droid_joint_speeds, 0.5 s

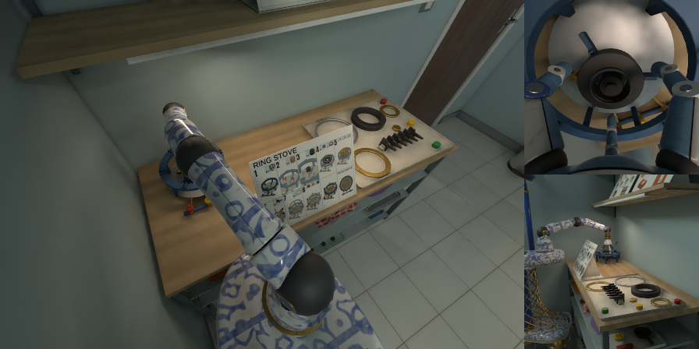R joints -19 70 -28 46 29 69 148, 689 96 886, 0 0 -100, -87 -50 0, 122, tips 0 -69 147, 60 34 147, -60 35 147. Torso joints 582. Base. Camera 7 117 1600, 55 -28 -79, -46 -89 0

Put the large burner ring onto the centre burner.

[0.10, -0.20, 0.04, 0.08, -0.10, 0.10, -0.49, 0.14, 0.000, 0.000, 0.000, 0.000, 0.000, 0.000, 0.000, 0.000, 0.000, 0.000, 0.000, 0.000, 0.000]
